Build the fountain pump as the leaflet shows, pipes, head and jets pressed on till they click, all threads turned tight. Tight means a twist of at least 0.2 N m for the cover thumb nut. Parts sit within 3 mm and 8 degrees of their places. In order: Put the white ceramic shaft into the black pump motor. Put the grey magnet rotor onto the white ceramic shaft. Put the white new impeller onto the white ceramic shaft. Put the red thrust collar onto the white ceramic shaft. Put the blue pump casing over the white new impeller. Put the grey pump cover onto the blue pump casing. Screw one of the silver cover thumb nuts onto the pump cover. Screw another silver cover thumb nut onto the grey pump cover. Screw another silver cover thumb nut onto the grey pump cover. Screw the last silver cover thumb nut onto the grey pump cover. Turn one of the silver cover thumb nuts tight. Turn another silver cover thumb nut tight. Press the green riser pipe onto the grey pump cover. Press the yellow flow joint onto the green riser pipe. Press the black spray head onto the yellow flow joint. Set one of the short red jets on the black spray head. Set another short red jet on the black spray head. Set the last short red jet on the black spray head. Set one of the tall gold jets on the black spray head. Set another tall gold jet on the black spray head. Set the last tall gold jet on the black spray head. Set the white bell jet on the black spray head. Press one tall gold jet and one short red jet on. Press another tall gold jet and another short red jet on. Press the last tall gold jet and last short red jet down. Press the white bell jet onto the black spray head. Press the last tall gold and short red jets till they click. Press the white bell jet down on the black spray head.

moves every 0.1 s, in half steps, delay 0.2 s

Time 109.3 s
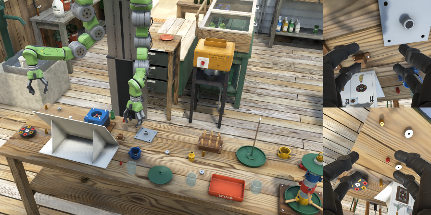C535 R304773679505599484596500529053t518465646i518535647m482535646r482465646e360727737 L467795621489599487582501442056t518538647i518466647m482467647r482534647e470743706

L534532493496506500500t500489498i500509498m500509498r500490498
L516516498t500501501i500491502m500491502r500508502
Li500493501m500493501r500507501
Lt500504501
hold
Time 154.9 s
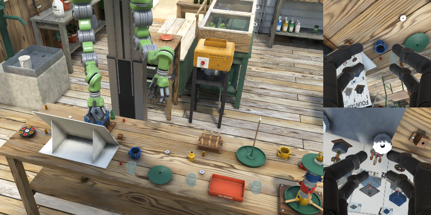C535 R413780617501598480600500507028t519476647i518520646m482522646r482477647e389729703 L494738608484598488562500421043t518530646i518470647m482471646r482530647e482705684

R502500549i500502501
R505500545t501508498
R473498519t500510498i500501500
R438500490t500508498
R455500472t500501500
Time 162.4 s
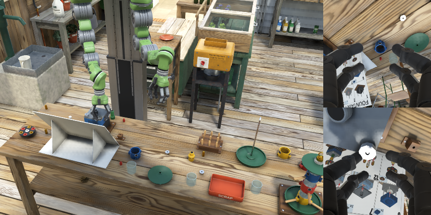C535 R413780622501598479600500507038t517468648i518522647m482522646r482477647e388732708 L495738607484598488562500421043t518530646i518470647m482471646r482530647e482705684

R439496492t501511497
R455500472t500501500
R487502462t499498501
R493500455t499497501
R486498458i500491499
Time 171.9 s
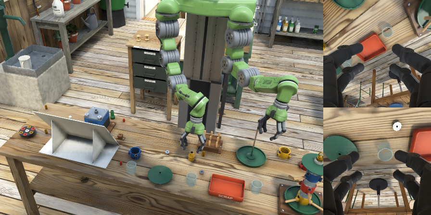C535 R543770545493598481594501466053t519465646i518535647m482535646r482466647e527727628 L631738535484598487562500421043t518530646i518470647m482471646r482530647e619705611

B505525500
B505521500
B504516500
B502511500
B501506500
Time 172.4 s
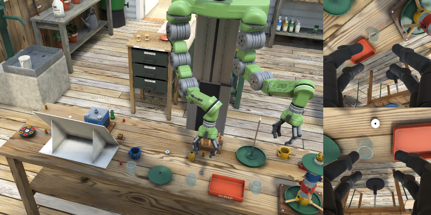C535 R556770538493598481594500466053t519465646i518535647m482535646r482466647e539727621 L644738528484598487562500421043t518530646i518470647m482471646r482530647e631705604

hold
hold
hold
hold
hold
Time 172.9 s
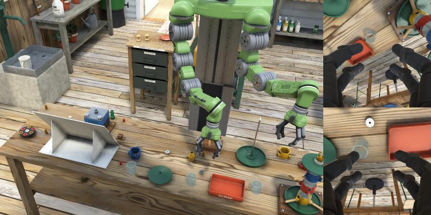C535 R558770537493598481594500466053t519465646i518535647m482535646r482466647e540727621 L645738527484598487562500421043t518530646i518470647m482471646r482530647e633705603

R500516504500506500500
R494536507500512500500
R489560511500520500500
R486578514500526500500
R485592517500530500500
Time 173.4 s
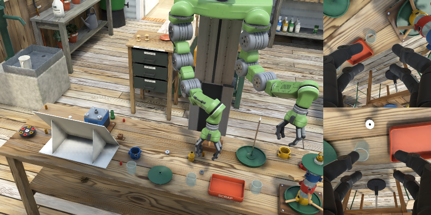C535 R557775537492598482592501461053t519465646i518535647m482535646r482466647e540729622 L646738527484598487562500421043t518530646i518470647m482471646r482530647e633705603

R485596517497530499500
R486592514497528499500
R487576511499526498500
R491554510499518498500
R493534509498512501500
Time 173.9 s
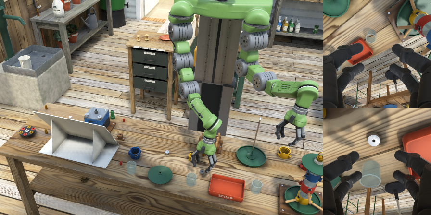C535 R553802541487598485576500435053t519465646i518535647m482535646r482466647e539733624 L646738527484598487562500421043t518530646i518470647m482471646r482530647e633705603

R496516506
hold
hold
hold
R497508503499524498500t500505500i500494500m500495500r500506500
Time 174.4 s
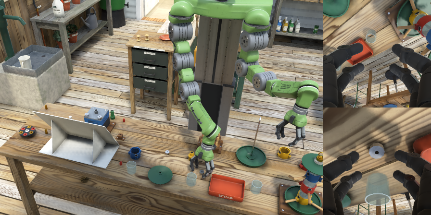C535 R552807542486598485573500431053t519465646i518535647m482535646r482466647e539734624 L646738527484598487562500421043t518530646i518470647m482471646r482530647e633705603

R493518505499544498500t500511500i500489500m500489500r500511500
R495516504500532500500t500512500i500488500m500488500r500512500
R499508503t500512500i500488500m500488500r500513500
R499502503t500502500i500498500m500498500r500502500
R500500504499500498500t500505499i500493498m500493499r500508498
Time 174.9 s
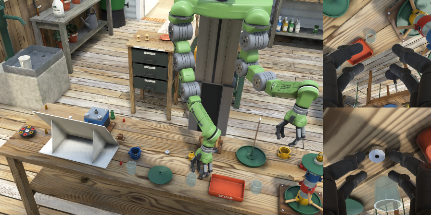C535 R552810542483598489557500418025t519480647i518521647m482522646r482480647e540732622 L646738527484598487562500421043t518530646i518470647m482471646r482530647e633705603

Rt500508497i500487496m500488496r500512496
R499496503500500500500t500510497i500485495m500486496r500514495
Rt500509497r500510497
R498494501t500510497i500488496
R498478501
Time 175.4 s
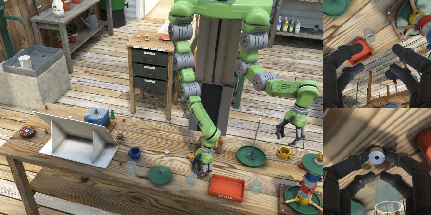C535 R552810542484598489557500417020t519482646i518518646m482509643r482492642e540733622 L645738527484598487562500421043t518530646i518470647m482471646r482530647e633705603

R497454503
R494426507i500487496
R490404508500502500500
R490388508
R488380509
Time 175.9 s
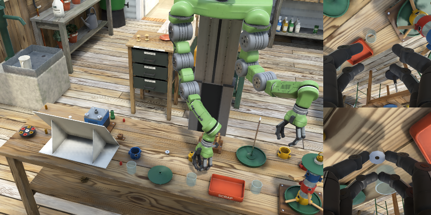C535 R551792543484598488556499417020t519483646i518518646m482508643r482494643e539733625 L645738527484598487562500421043t518530646i518470647m482471646r482530647e633705603

R481378512503502501500
R471388520503506501500
R441428540503510501500
R410468561503512501500
R396490570500514500500
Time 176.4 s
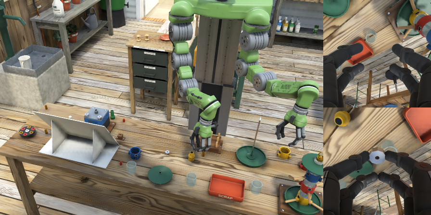C535 R541767550484598489552499415020t519483646i518518646m482508643r482494643e536730627 L646738527484598488562500421043t518530646i518470647m482471646r482530647e633705603

R393498572500516500500
R393500572503516501500
R395500571503514503500
R394502569503514503500
R394502569503516501500
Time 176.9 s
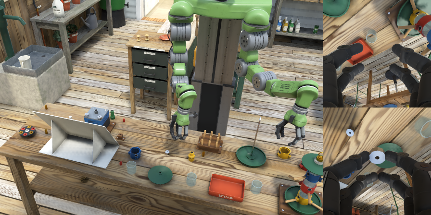C535 R515766567483598491541499409020t519483646i518518646m482508643r482494643e526734644 L645738527484598487562500421043t518530646i518470647m482471646r482530647e633705603

R395502571501516502500
R393500572501516502500
R393500572503516501500e490498534
R393502572503514501500e489496528
R393502572501514502500e490500519
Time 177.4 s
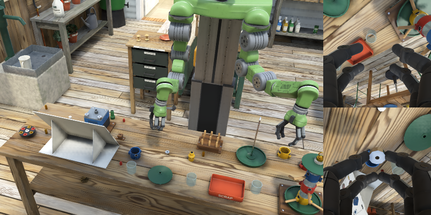C535 R484766587482598494527499404019t519483646i518518646m482508643r482494643e521736656 L645738527484598487562500421043t518530646i518470647m482471646r482530647e633705603

R393502574501516502500e487502511
R393500572501516502500e482500505
R395500571501514502500e478498498
R395500571503514501500e472496494
R395500571503516501500e464496490
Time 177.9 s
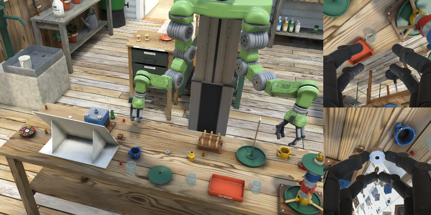C535 R458766604481598496515499401019t519483646i518518646m482508643r482494643e517736659 L645738527484598487562500421043t518530646i518470647m482471646r482530647e633705603

R393500572501516502500e457496489
R393500574501514502500e450494492
R395500571501514502500e443490492
R393500572501516502500e438486496
R393500574501516502500
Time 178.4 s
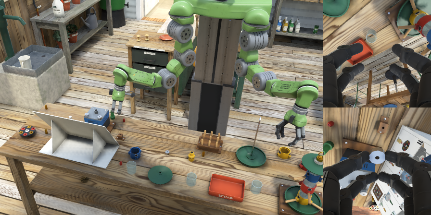C535 R430766623481598499501499400019t519483646i518518646m482508643r482494643e504734657 L645738527484598487562500421043t518530646i518470647m482471646r482530647e633705603

R395498573501514502500
R395498571501514502500
R396502570501516502500
R409514563501514502500
R426524552501510504500
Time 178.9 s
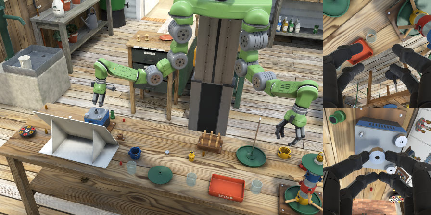C535 R399767644482598502485499401019t519483646i518518646m482508643r482494643e484728658 L645738527484598487562500421043t518530646i518470647m482471646r482530647e633705603

R452526536501506504500
R472520522501504502500
R487512511
hold
hold
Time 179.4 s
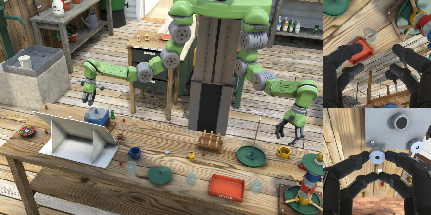C535 R389772651481598504481500402019t519483646i518518646m482508643r482494643e475725660 L645738527484598487562500421043t518530646i518470647m482471646r482530647e633705603

hold
hold
hold
R506506504498500501500
R509514507
R510516509498502501500
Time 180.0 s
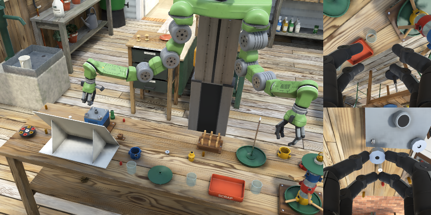C535 R389774651481598503481499402019t519483646i518518646m482508643r482494643e476726661 L645738527484598487562500421043t518530646i518470647m482471646r482530647e633705603

R509514507
R507512506
R503510503
R503508501
R503508501
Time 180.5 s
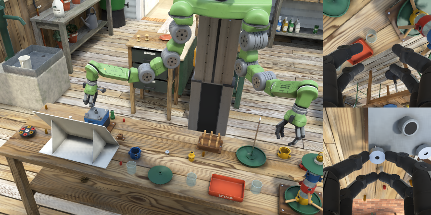C535 R391778652480598503480499402019t519483646i518518646m482508643r482494643e478728662 L645738527484598487562500421043t518530646i518470647m482471646r482530647e633705603

R503508501
R501508502t499508498i501486495
R501504502
R501502502
hold
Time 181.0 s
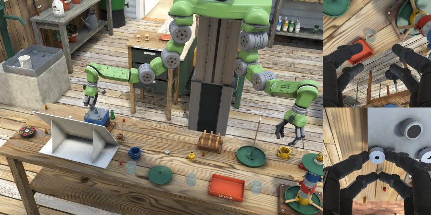C535 R391780652480598503480499402019t518482647i518518646m482508643r482494643e478729662 L645738527484598487562500421043t518530646i518470647m482471646r482530647e633705603

R501500502
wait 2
R501502502t500504499i500493498
R500502500503500501500t501500500i500499500m500499500r500501500
Rt500499500i500501500m500501500r500499500
R503502501t500499500i500502500m500502500r500498500
R513502499t500498500i500502500m500503500r500497500
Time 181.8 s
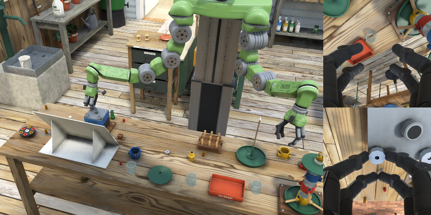C535 R391780652480598504480500402021t519481647i518519646m482508643r482494643e478729661 L645738527484598487562500421043t518530646i518470647m482471646r482530647e633705603

R523500499t500497500i500503500m500504500r500496500
R524498517t500497500
R512496532i500501500m500507502r500491502
R490498523m500507503r500490503
R468498512
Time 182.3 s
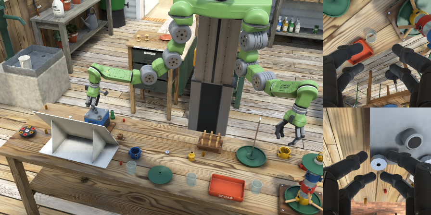C535 R395780654480598504480500402032t518477647i518525647m482514643r482488643e482731663 L645738527484598487562500421043t518530646i518470647m482471646r482530647e633705603

R457498517i500493499m500503501
R460500518i500490498
R476500482i500488497
R495498442i500489498
R519496450i500499500m500502501r500499501
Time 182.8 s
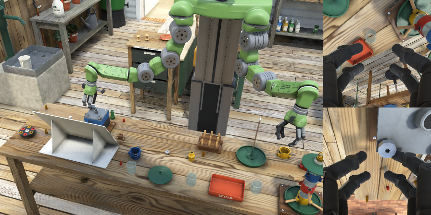C535 R387780656480598504480500402031t518477647i518524647m482519646r482480645e475727662 L645738527484598487562500421043t518530646i518470647m482471646r482530647e633705603

R538496481i500503501r500498501
R546498486t501504499
R543498483t501507498m500501500
R526498522t501510497
R505500562t500508498
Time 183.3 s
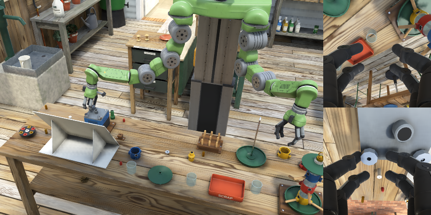C535 R393780648480598504480500402034t518471648i518522646m482521646r482479646e481730660 L645738527484598487562500421043t518530646i518470647m482471646r482530647e633705603

R484502553t500501500
R467498521t500498501
R458498519
R462500517i500491498
R478500481i500489498
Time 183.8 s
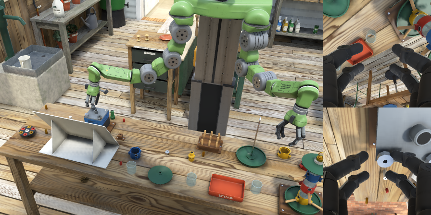C535 R390780655480598503481499402036t519478647i518530648m482522646r482478646e477728663 L646738527484598487562500421043t518530646i518470647m482471646r482530647e633705603

R497498441i500491498
R519496450i500499500m500501500r500499500
R538496481
R545498484i500502501
R541498484t501507498
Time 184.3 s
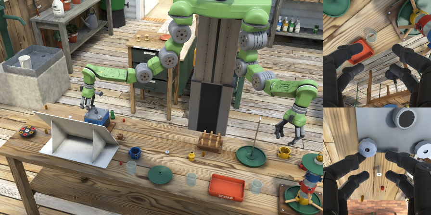C535 R388780649480598504480500402032t518473648i518520646m482522646r482478646e478728660 L644738527484598487562500421043t518530646i518470647m482471646r482530647e633705603

R526498522t500509498i500501500
R507500562t500508498
R484500553t500501500
R466498522t500498500
R458498519
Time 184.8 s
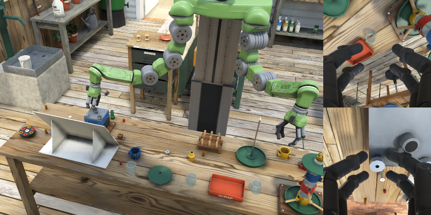C535 R395780654480598504480500402027t519480646i518524647m482522646r482478647e482731663 L645738527484598488562500421043t518530646i518470647m482471646r482530647e633705603

R462500519i500491499
R478500481i500489498
R496498439i500491498
R519496450i500499499
R538496481i500502500
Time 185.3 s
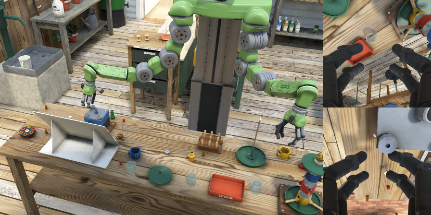C535 R386781651481598504480500402027t519477646i518520646m482522646r482477647e475727660 L645738528484598487562500421043t518530646i518470647m482471646r482530647e633705603

R546500486i500502501
R541500484t501507499
R526498522t501509498
R507498562t500508499
R486500553t500501500
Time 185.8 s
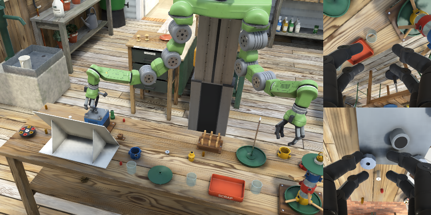C535 R394780647480598504481500402031t519476647i518522647m482523646r482478647e482731661 L645738527484598487562500421043t518530646i518470647m482471646r482530647e633705603

R466498522
R458498519t500498500
R462500519i500492498
R478500481i500490498
R496498439i500491498
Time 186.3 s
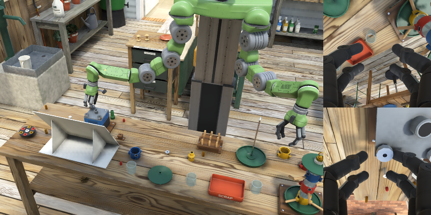C535 R388780656480598503480500402035t519478646i518530648m482522646r482477647e476728663 L645738527484598487562500421043t518530646i518470647m482471646r482530647e633705603

R519496450i500498500
R538496481i500501500
R546500486
R541500484t500507499
R526498522t500509498
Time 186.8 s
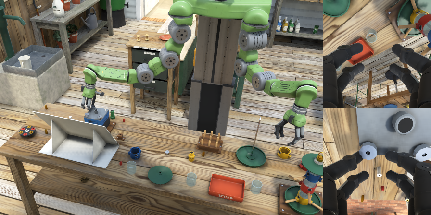C535 R392780648480598504480500402035t518471648i518522646m482523646r482477647e479730660 L645738527484598487562500421043t518530646i518470647m482471646r482530647e633705603

R507498562t500508498
R486500553t500501500
R466500522
R458498519t500498501
R463500525i500492499
